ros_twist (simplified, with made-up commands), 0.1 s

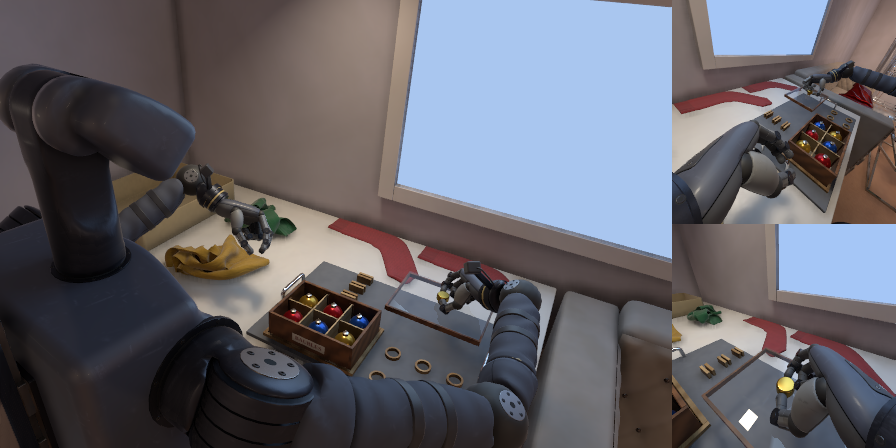R 692 -189 868, -12 61 -78, 91 39 16, 12, tips 17 27 106, 18 65 107, 6 44 68, -9 40 61, -21 39 55. L 506 200 929, -36 -65 -67, -88 48 1, 13, tips 15 -33 124, 24 -61 125, 7 -61 125, -10 -40 66, -21 -39 60. Base. Camera -157 -460 1522, 73 49 -49, 58 -81 6

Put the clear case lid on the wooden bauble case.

right_twist: {linear: {x: -0.101, y: 0.097, z: 0.109}, angular: {x: 0.00, y: 0.00, z: 0.00}}
right_gripper: {position: 0.000}
right_thumb: {thumb_x: -0.002, thumb_y: 0.017, thumb_z: -0.007}
right_index: {index_x: -0.007, index_y: -0.010, index_z: 0.001}
right_middle: {middle_x: 0.000, middle_y: 0.000, middle_z: -0.010}
right_ring: {ring_x: 0.000, ring_y: 0.000, ring_z: 0.000}
right_little: {little_x: -0.005, little_y: 0.001, little_z: -0.015}
left_twist: {linear: {x: 0.000, y: 0.000, z: 0.000}, angular: {x: 0.00, y: 0.00, z: 0.00}}
left_gripper: {position: 0.013}
left_thumb: {thumb_x: 0.000, thumb_y: 0.000, thumb_z: 0.000}
left_index: {index_x: 0.000, index_y: 0.000, index_z: 0.000}
left_middle: {middle_x: 0.000, middle_y: 0.000, middle_z: 0.000}
left_ring: {ring_x: 0.000, ring_y: 0.000, ring_z: 0.000}
left_little: {little_x: 0.000, little_y: 0.000, little_z: 0.000}
cmd_vel: {linear: {x: 0.000, y: 0.000}, angular: {z: 0.00}}
